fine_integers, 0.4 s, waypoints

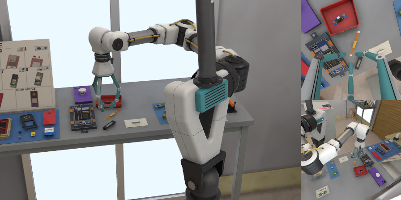R 526 -20 59, -2 1 -100, -100 5 2, 34, tips 0 -24 199, 20 11 199, -20 12 200. Base. Camera -672 978 901, 61 -64 -46, -72 -69 0
52625,-1968,5929,21586,-22719,-331,3411,0,-2358,19896,2017,1146,19932,-2048,1168,19950,0,0,0

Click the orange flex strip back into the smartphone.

52269,-5987,3433,24043,-20262,-38,3439,0,-2379,19901,2043,1178,19923,-2016,1158,19937,-5,-4,0
